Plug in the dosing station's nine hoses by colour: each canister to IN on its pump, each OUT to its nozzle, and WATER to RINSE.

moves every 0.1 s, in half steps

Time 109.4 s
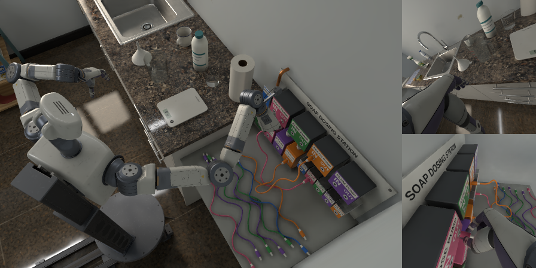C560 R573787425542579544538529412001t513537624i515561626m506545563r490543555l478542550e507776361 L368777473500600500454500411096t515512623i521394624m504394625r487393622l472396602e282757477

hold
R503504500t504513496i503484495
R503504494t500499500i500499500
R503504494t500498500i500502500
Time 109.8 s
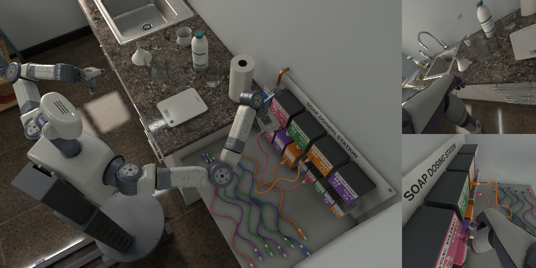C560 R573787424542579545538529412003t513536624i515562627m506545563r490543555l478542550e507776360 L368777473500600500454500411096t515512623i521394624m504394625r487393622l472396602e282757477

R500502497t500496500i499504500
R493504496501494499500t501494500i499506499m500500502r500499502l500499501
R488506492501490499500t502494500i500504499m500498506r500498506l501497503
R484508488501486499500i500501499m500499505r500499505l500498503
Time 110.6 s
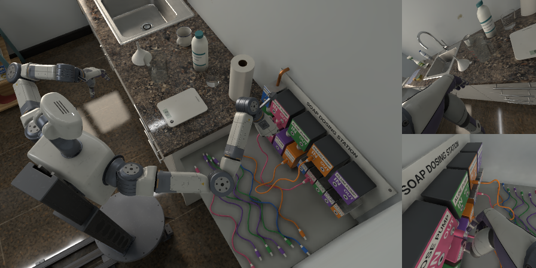C560 R570788422539577550547530417011t515528624i515566626m506544571r490540564l479539557e507778351 L368777473500600500454500411096t515512623i521394624m504394625r487393622l472396602e282757477

Rm500500502r500500502l500500502
hold
Rm500500502r500500501
hold
Rt500504500i500494500
R499502499500500497500
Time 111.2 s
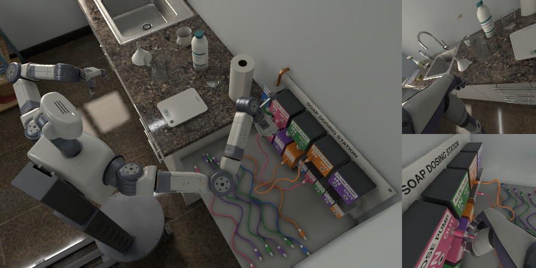C560 R570788422539578550547530417008t515530624i515563626m506544574r490540566l479539559e507778351 L368777473500600500454500411096t515512623i521394624m504394625r487393622l472396602e282757477

Rt500504500i500494500
Rt500504500i501494500
Rt500504500i501494500
Rt500504500i501494500
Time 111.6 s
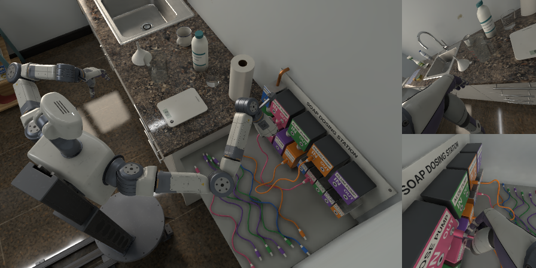C560 R570789422540577550547529417000t515535624i516557626m506544574r490540566l479539559e507778351 L368777473500600500454500411096t515512623i521394624m504394625r487393622l472396602e282757477

R501502501t500504500i500498499
Rt500504500i500499499
Rt500504499i501492498
Rt501510497i502485496m500500497r500501498l500500498
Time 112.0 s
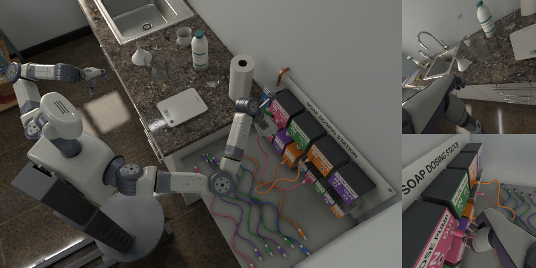C560 R570789422540577550547529417000t515537625i516556626m506544574r490540566l479539559e507778351 L368777473500600500454500411096t515512623i521394624m504394625r487393622l472396602e282757477

R503500503t502516494i504479493r500500497l501500497
R506498508t502518493i504479491m500500497
R509498514i504479491m500500497r500500497l501501497
R512498516m500500497r500500497
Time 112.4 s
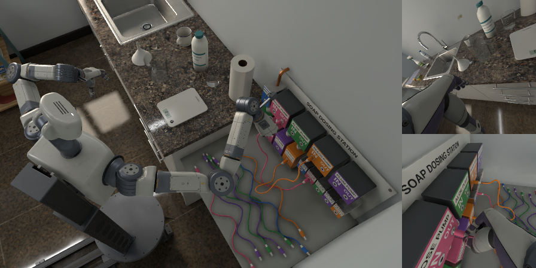C560 R570789423540578549547529416000t513538624i516555626m506544570r490540562l479540556e507778352 L367777472500600500454500411096t515512623i521394624m504394625r487393622l472396602e282757477

R515498516m500500497l500500498
R517498517m500500497r500500497l500500498
R517498520
R518498522m500500497r500501497l500501498
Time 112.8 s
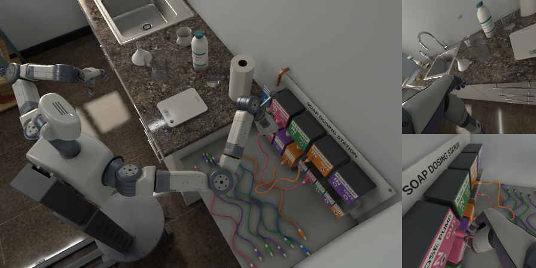C560 R570788423539578548546529416000t513539623i516556627m507544567r490540559l479540553e507778354 L367777472500600500454500411096t515512623i521394624m504394625r487393622l472396602e282757477

R518500522
Rt504515495m500500497l500501498
Rm500501498r499501498
R512500516
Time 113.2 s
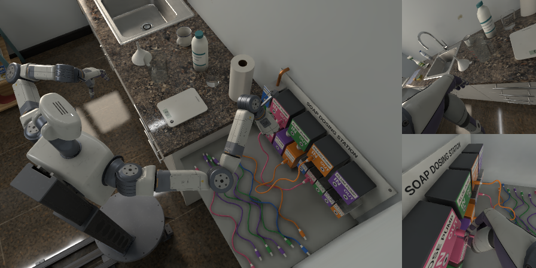C560 R571788424540578548546529416000t513540623i516557627m507544564r490541557l478541551e507778355 L367777472500600500454500411096t515512623i521394624m504394625r487393622l472396602e282757477

hold
Rm500500499r500502499l500501500
hold
R512502516
R508502509
R500504503
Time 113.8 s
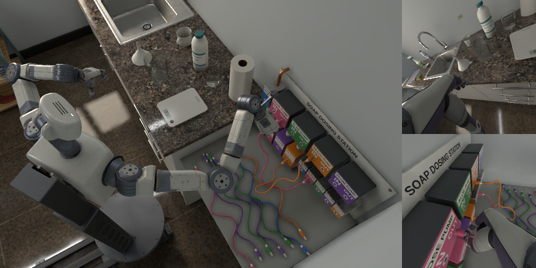C560 R571788424540578549546529416000t513540623i516557627m507545563r490543556l478542551e507778355 L367777472500600500454500411096t515512623i521394624m504394625r487393622l472396602e282757477

R497504497
R497502495
R497500495
Rt502510496i503483494
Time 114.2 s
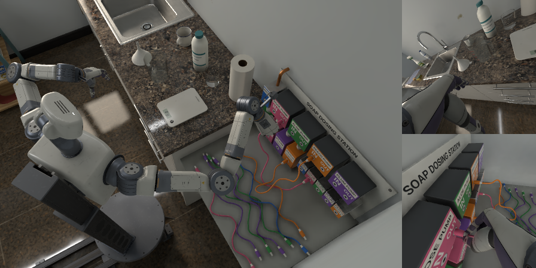C560 R571788423540577550547529417000t515539624i516555626m507545563r490543556l478542551e507778353 L368777473500600500454500411096t515512623i521394624m504394625r487393622l472396602e282757477

Rt501512496i503482494
R497498497t502514495i504480493
Rt502516494i504479491
Rt502518494
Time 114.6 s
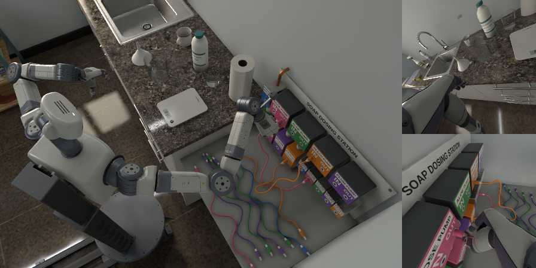C560 R571788423540577550547529417000t515537624i516553626m507545563r490543556l478542551e507778352 L368777473500600500454500411096t515512623i521394624m504394625r487393622l472396602e282757477

Ri504480492e496518510
Re493532520
Re490538526
Re487540529
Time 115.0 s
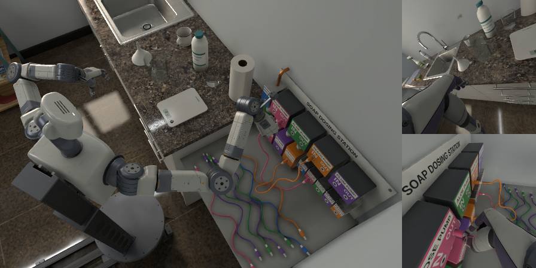C560 R571789423540577550547529417000t515537625i516553626m507545563r490543556l478542551e506783355 L368777473500600500454500411096t515512623i521394624m504394625r487393622l472396602e282757477

Re486538531
Re485536532
hold
hold
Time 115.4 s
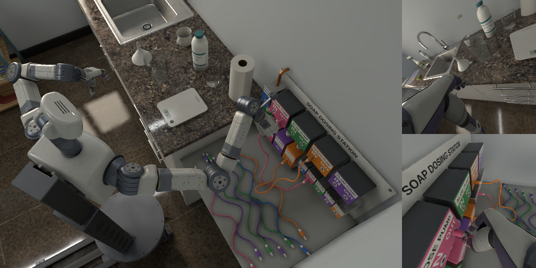C560 R571789423540577550547529417000t515537625i516553626m507545563r490543556l478542551e504790361 L368777473500600500454500411096t515512623i521394624m504394625r487393622l472396602e282757477

hold
Rt501517494i503481492
Rt501507497i502492497m500499504r500499502l500499501
Rt500494499i499507499m500498508r500498506l501499504
Rt499488500i498514499m500499507r500498509l501498505
Rt499487500i498516499m500500506r500498507l500499504
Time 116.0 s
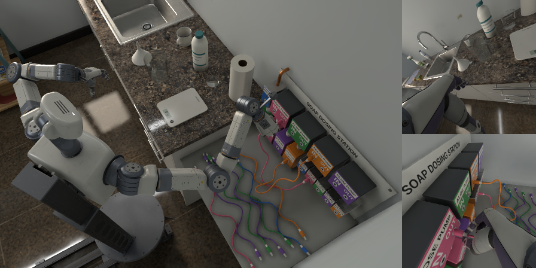C560 R571789423540577550547529417002t516533624i517558625m507543569r490541561l479541554e504790361 L368777473500600500454500411096t515512623i521394624m504394625r487393622l472396602e282757477

Ri498512500r500499505
Rt500497500i498504500m500500504r500500502l500500502
hold
R496496496503502497500
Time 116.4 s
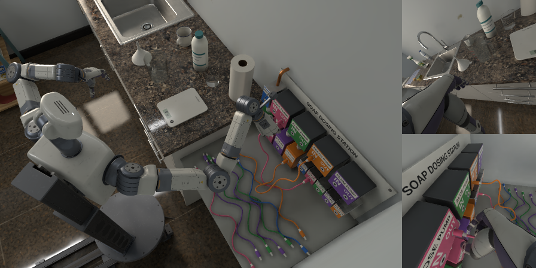C560 R571788423540577550547529417016t515525624i515570625m507543574r490540566l478540557e504790361 L368777473500600500454500411096t515512623i521394624m504394625r487393622l472396602e282757477

R486480485508504488500i500499500l500500501
R478466467513504482500l500500501
R476458443516494482500
R479462425511482488500
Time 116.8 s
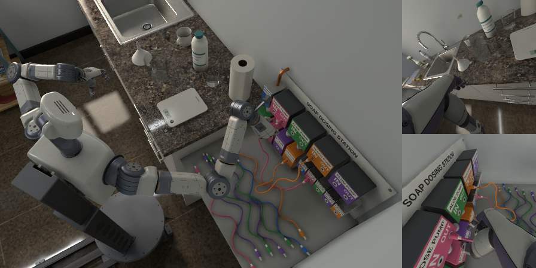C560 R567782417548569555550531419016t515525624i515569625m507543574r490540566l478540558e503792352 L368777473500600500454500411096t515512623i521394624m504394625r487393622l472396602e282757476

R488476409493466496500l501499501
R497490401476456503500
R501500399466454505500e487478397
R502504402462456504500e481494419
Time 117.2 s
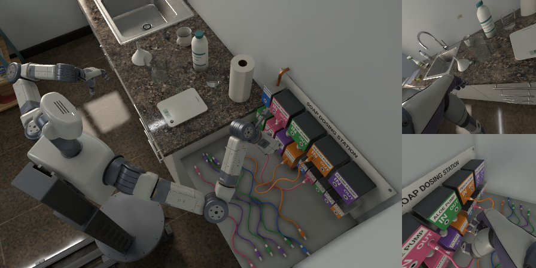C560 R565779398532575557570522432016t515525624i515569625m507543574r490540566l479539559e502789329 L368777473500600500454500411096t515512623i521394624m504394625r487393622l472396602e282757476

R502508402460458499500
R504508402459458498500
R509512400459460498500
R510514402457462497500
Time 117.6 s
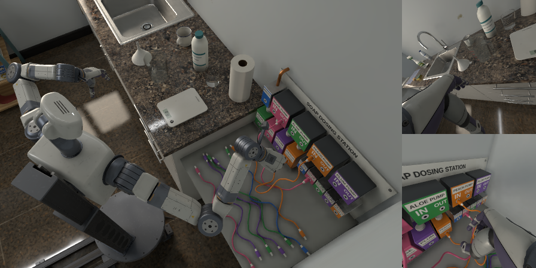C560 R564781380519588544586507449016t515525624i515569625m507543574r490540566l479539559e497792319 L368777473500600500454500411096t515512623i521394624m504394625r487393622l472396602e282757477

R513518404457462494500
R515518406456462493500
R518520408456462493500
R521522411456464493500
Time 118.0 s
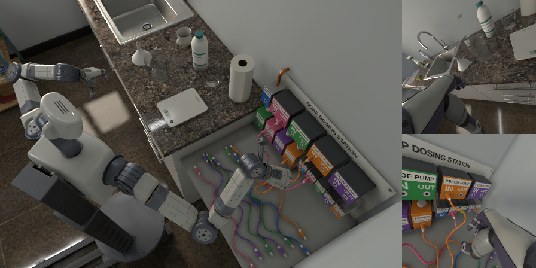C560 R567786357513598517597491478016t515525624i515569625m507543574r490540566l479539559e492797313 L368777473500600500454500411096t515512623i521394624m504394625r487393622l472396602e282757477

R523526414454464494500
R525530415453466493500
R529532419454466491500e474508466
R533538425453466493500
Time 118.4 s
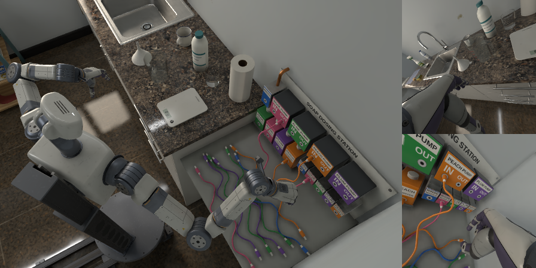C560 R572791338517598489598484506016t515525624i515569625m507543574r490540566l479539559e487800307 L368777473500600500454500411096t515512623i521394624m504394625r487393622l472396602e282758477

R536542430451468491500
R539550435451470491500
R545560441450472493500
R550572450450474493500
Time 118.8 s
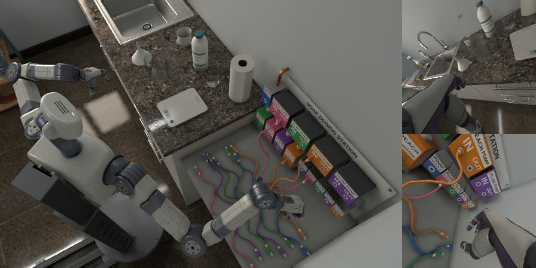C560 R580801324526589462594487533016t515525624i515569625m507543574r490540566l479539559e482801301 L368777473500600500454500411096t515512623i521394624m504394625r487393622l472396602e282758477

R556588461449476492500
R560604478450480493500
R558612498457488494500e512488505
R547610510467494495500
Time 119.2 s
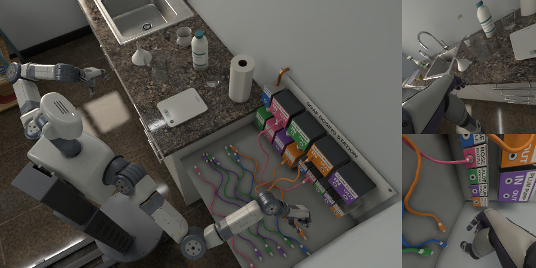C560 R591817317535572440588496547016t515525624i515569625m507543574r490540566l479539559e482800300 L368777473500600500454500411096t515512623i521394624m504394625r487393622l472396602e282757477

R528594511481496497500
R510570507
R502536504
R500512503501500499500
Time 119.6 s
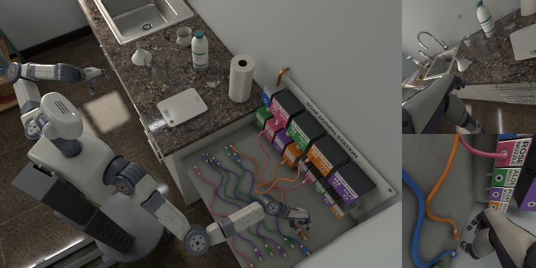C560 R596834318537564433587501549016t515525624i515569625m507543574r490540566l479539559e483801303 L368777473500600500454500411096t515512623i521394624m504394625r487393622l472396602e282757477

hold
R500500500
hold
hold
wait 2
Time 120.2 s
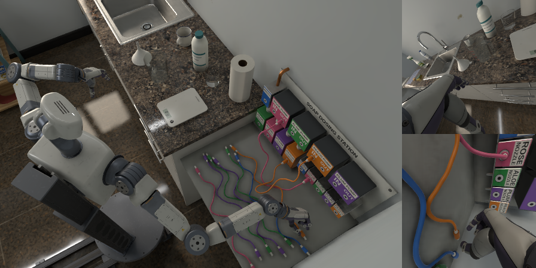C560 R596834318538564433587500549016t515525624i515569625m507543574r490540566l479539559e483802303 L368777473500600500454500411096t515512623i521394624m504394625r487393622l472396602e282758477

Re495522514
Re490540526
R500500500e491548535
Re492544536
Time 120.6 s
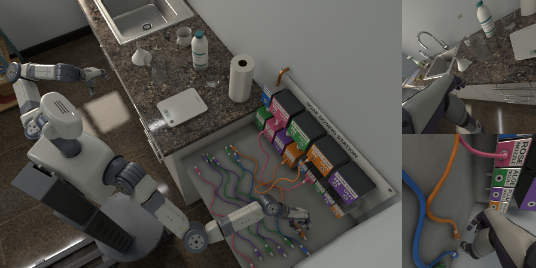C560 R596834318537565433587500549016t515525624i515569625m507543574r490540566l479539559e482808307 L368777473500600500454500411096t515512623i521394624m504394625r487393622l472396602e282757477

Re493534529
hold
hold
hold
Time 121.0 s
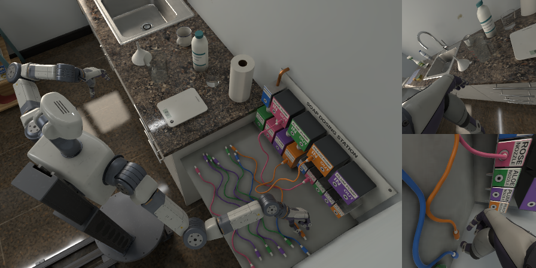C560 R596834318538564433587500549016t515525624i515569625m507543574r490540566l479539559e481812311 L368777473500600500454500411096t515512623i521394624m504394625r487393622l472396602e282757477

R499512499506502503500
R497524500510504507500
R497532500
R499528501503500503500
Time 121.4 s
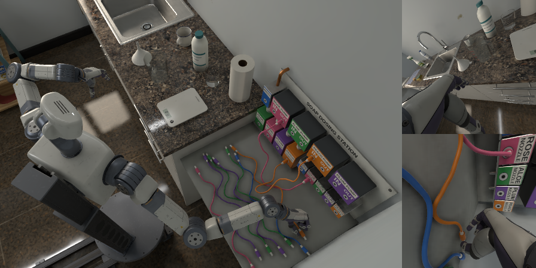C560 R595839318534569436588500548016t515525624i515569625m507543574r490540566l479539559e481813312 L368777473500600500454500411096t515512623i521394624m504394625r487393622l472396602e282757477

R500522500501500501500
R500512500
R500506500
hold
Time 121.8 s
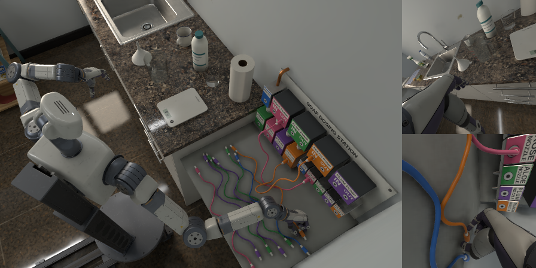C560 R595842318534569436588500548016t515525624i515569625m507543574r490540566l479539559e480814312 L368777473500600500454500411096t515512623i521394624m504394625r487393622l472396602e282757477

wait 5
Rt500505500i500495500
hold
R500502500i500495500
Rt500504500i500495500
